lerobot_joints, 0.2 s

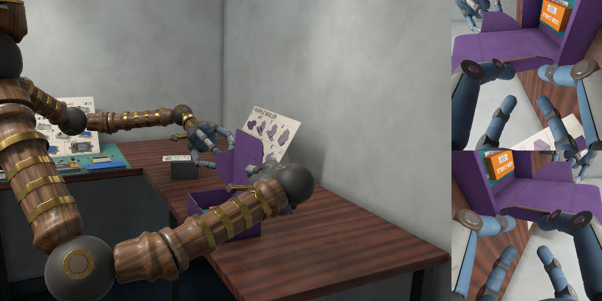R joints 85 43 -71 95 103 -75 -20, 680 -391 162, 46 80 -38, 75 -12 65, 54, tips 0 -37 179, 36 0 179, 0 37 179, -37 0 179. L joints 35 54 -73 79 110 -60 -22, 764 -63 163, 1 -93 -38, -71 26 -65, 54, tips 0 37 179, 37 0 179, 0 -37 179, -37 0 179. Torso joints 346. Base. Camera -3 -1166 538, 56 79 -25, 82 -58 1
{"right_j1.pos": 85.0, "right_j2.pos": 42.8, "right_j3.pos": -71.0, "right_j4.pos": 95.3, "right_j5.pos": 102.9, "right_j6.pos": -75.4, "right_j7.pos": -19.6, "right_grip.pos": 28, "right_thumb_x.pos": 0.0, "right_thumb_y.pos": -36.5, "right_thumb_z.pos": 178.7, "right_index_x.pos": 36.3, "right_index_y.pos": 0.4, "right_index_z.pos": 178.8, "right_middle_x.pos": 0.2, "right_middle_y.pos": 37.3, "right_middle_z.pos": 179.2, "right_ring_x.pos": -36.6, "right_ring_y.pos": 0.2, "right_ring_z.pos": 179.0, "left_j1.pos": 34.8, "left_j2.pos": 53.7, "left_j3.pos": -72.9, "left_j4.pos": 79.3, "left_j5.pos": 110.1, "left_j6.pos": -59.6, "left_j7.pos": -22.0, "left_grip.pos": 28, "left_thumb_x.pos": 0.0, "left_thumb_y.pos": 36.8, "left_thumb_z.pos": 178.9, "left_index_x.pos": 36.7, "left_index_y.pos": 0.1, "left_index_z.pos": 178.8, "left_middle_x.pos": 0.0, "left_middle_y.pos": -36.7, "left_middle_z.pos": 178.9, "left_ring_x.pos": -36.6, "left_ring_y.pos": -0.2, "left_ring_z.pos": 178.7, "t1.pos": 346.3, "forward.pos": 0.0, "left.pos": 0.0, "turn_left.pos": 0.0}

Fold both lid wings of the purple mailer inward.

{"right_j1.pos": 84.1, "right_j2.pos": 42.5, "right_j3.pos": -72.3, "right_j4.pos": 96.9, "right_j5.pos": 102.1, "right_j6.pos": -72.9, "right_j7.pos": -18.3, "right_grip.pos": 28, "right_thumb_x.pos": 0.0, "right_thumb_y.pos": -35.8, "right_thumb_z.pos": 178.8, "right_index_x.pos": 35.7, "right_index_y.pos": 0.3, "right_index_z.pos": 178.8, "right_middle_x.pos": 0.9, "right_middle_y.pos": 37.5, "right_middle_z.pos": 178.7, "right_ring_x.pos": -36.7, "right_ring_y.pos": 0.2, "right_ring_z.pos": 178.9, "left_j1.pos": 32.9, "left_j2.pos": 53.5, "left_j3.pos": -73.0, "left_j4.pos": 79.7, "left_j5.pos": 109.3, "left_j6.pos": -57.6, "left_j7.pos": -20.9, "left_grip.pos": 28, "left_thumb_x.pos": 0.0, "left_thumb_y.pos": 36.2, "left_thumb_z.pos": 178.8, "left_index_x.pos": 36.4, "left_index_y.pos": 0.2, "left_index_z.pos": 178.6, "left_middle_x.pos": 0.6, "left_middle_y.pos": -37.2, "left_middle_z.pos": 178.9, "left_ring_x.pos": -36.4, "left_ring_y.pos": -0.2, "left_ring_z.pos": 178.6, "t1.pos": 345.5, "forward.pos": -0.1, "left.pos": 0.1, "turn_left.pos": 0.0}
